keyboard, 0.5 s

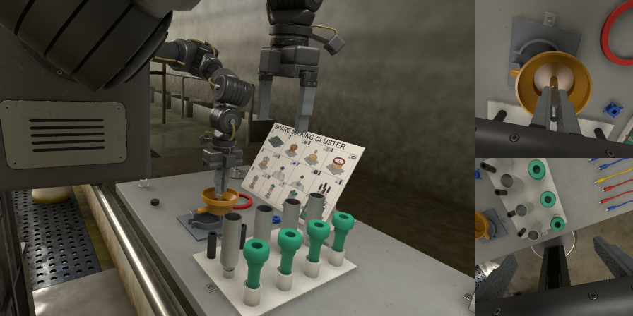R 83 80 532, 0 100 0, 44 0 -90, 110. L -24 345 834, 0 100 0, 83 0 56, 10. Base. Camera 460, 2 29 96, 100 -7 0

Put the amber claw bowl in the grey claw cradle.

L> a28 f2 s4 x9
